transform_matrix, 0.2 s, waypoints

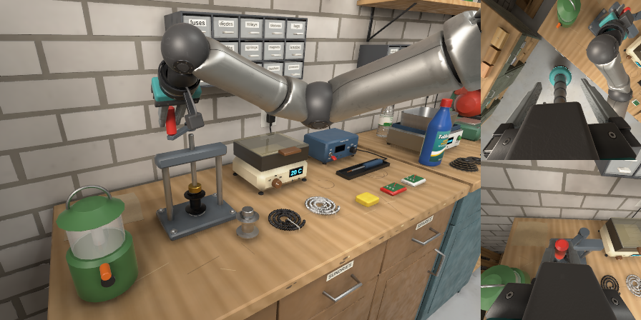R 559 -283 307, 49 -59 -65, -77 -64 1, 21. L 394 -43 526, 0 0 -100, 0 -100 0, 80. Camera 265 253 461, 23 -89 -39, -97 -24 0
right matrix: 0.422 -0.765 0.487 0.559 -0.491 -0.644 -0.587 -0.283 0.763 0.008 -0.647 0.307; gripper: 0.021
left matrix: 1.000 0.002 0.004 0.394 0.002 -1.000 0.000 -0.043 0.004 0.000 -1.000 0.526; gripper: 0.080

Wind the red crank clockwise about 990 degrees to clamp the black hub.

right matrix: 0.382 -0.813 0.439 0.597 -0.522 -0.582 -0.623 -0.287 0.763 0.008 -0.647 0.307; gripper: 0.010
left matrix: 1.000 0.002 0.004 0.393 0.002 -1.000 0.001 -0.043 0.004 -0.001 -1.000 0.526
